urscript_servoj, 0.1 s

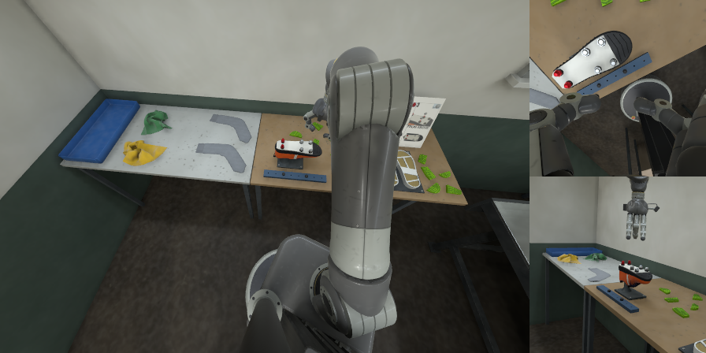R joints -41 37 -27 86 -1 72 91, 628 229 321, 1 0 -100, -21 -98 -1, 44, tips 0 -35 158, 30 124 158, 0 32 160, -30 124 157. Torso joints 881. Camera -1 186 934, 45 23 -87, 45 -89 0
servoj([-0.7101, 0.6497, -0.4758, 1.5017, -0.0211, 1.2482, 1.5947])
rq_move(181)
set_thumb([0.000, -0.035, 0.158])
set_index([0.030, 0.124, 0.158])
set_middle([0.000, 0.032, 0.160])
set_ring([-0.030, 0.124, 0.157])
set_torso([0.881])

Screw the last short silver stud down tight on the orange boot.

servoj([-0.7156, 0.6284, -0.4830, 1.4963, -0.0490, 1.2916, 1.5867])
rq_move(179)
set_index([0.030, 0.125, 0.157])
set_middle([0.000, 0.033, 0.160])
set_ring([-0.030, 0.125, 0.156])
